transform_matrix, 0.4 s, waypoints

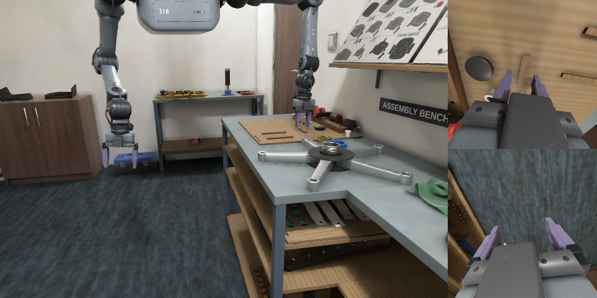R 172 -295 -11, 4 -11 -99, -21 -97 10, 94. L 79 556 42, 0 0 -100, -17 -98 0, 44. Base. Camera 1268 -228 363, -91 29 -30, 31 95 -3
right matrix: 0.978 -0.206 0.037 0.172 -0.201 -0.973 -0.114 -0.295 0.059 0.104 -0.993 -0.011; gripper: 0.094
left matrix: 0.985 -0.173 0.002 0.079 -0.173 -0.985 0.000 0.556 0.002 0.000 -1.000 0.042; gripper: 0.044
base: 0.000 0.000 0.000

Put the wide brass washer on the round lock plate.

right matrix: 0.978 -0.207 0.036 0.171 -0.202 -0.974 -0.106 -0.295 0.057 0.096 -0.994 -0.011
left matrix: 0.985 -0.173 0.001 0.079 -0.173 -0.985 0.001 0.556 0.001 -0.001 -1.000 0.022
base: -0.001 0.000 0.000
